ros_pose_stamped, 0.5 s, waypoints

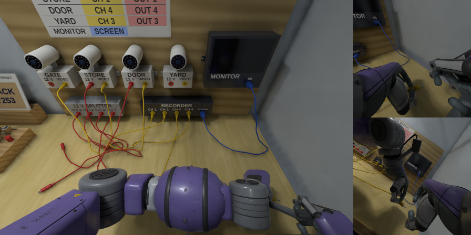R 284 -299 82, 57 5 -82, 82 7 57, 12, tips 17 28 107, 17 67 108, 6 43 74, -10 40 66. L 341 -264 43, -15 -43 -89, -95 32 1, 1, tips 18 -34 106, 19 -56 108, 6 -45 62, -10 -43 56. Base. Head 0 43. Camera 177 0 514, 74 0 -68, 0 -100 0
right_pose: {position: {x: 0.2843, y: -0.2993, z: 0.0816}, orientation: {x: 0.645, y: 0.702, z: 0.221, w: 0.203}}
right_gripper: {position: 0.0125}
right_thumb: {thumb_x: 0.0170, thumb_y: 0.0277, thumb_z: 0.1068}
right_index: {index_x: 0.0172, index_y: 0.0670, index_z: 0.1079}
right_middle: {middle_x: 0.0062, middle_y: 0.0434, middle_z: 0.0743}
right_ring: {ring_x: -0.0098, ring_y: 0.0402, ring_z: 0.0658}
left_pose: {position: {x: 0.3407, y: -0.2639, z: 0.0426}, orientation: {x: 0.568, y: -0.789, z: 0.134, w: 0.191}}
left_gripper: {position: 0.0013}
left_thumb: {thumb_x: 0.0179, thumb_y: -0.0345, thumb_z: 0.1063}
left_index: {index_x: 0.0186, index_y: -0.0562, index_z: 0.1076}
left_middle: {middle_x: 0.0061, middle_y: -0.0454, middle_z: 0.0625}
left_ring: {ring_x: -0.0103, ring_y: -0.0435, ring_z: 0.0557}
base: {forward: 0.0000, left: 0.0000, turn_left: 0.000}
head: {pan: -0.001, tilt: 0.742}

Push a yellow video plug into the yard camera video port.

right_thumb: {thumb_x: 0.0174, thumb_y: 0.0272, thumb_z: 0.1068}
right_index: {index_x: 0.0172, index_y: 0.0670, index_z: 0.1077}
right_middle: {middle_x: 0.0061, middle_y: 0.0434, middle_z: 0.0745}
right_ring: {ring_x: -0.0098, ring_y: 0.0404, ring_z: 0.0658}
left_pose: {position: {x: 0.3691, y: -0.2417, z: 0.1493}, orientation: {x: 0.704, y: -0.657, z: 0.092, w: 0.253}}
left_gripper: {position: 0.0000}
left_thumb: {thumb_x: 0.0179, thumb_y: -0.0410, thumb_z: 0.1028}
left_index: {index_x: 0.0196, index_y: -0.0497, index_z: 0.1041}
left_middle: {middle_x: 0.0061, middle_y: -0.0446, middle_z: 0.0630}
base: {forward: 0.0000, left: 0.0003, turn_left: 0.000}
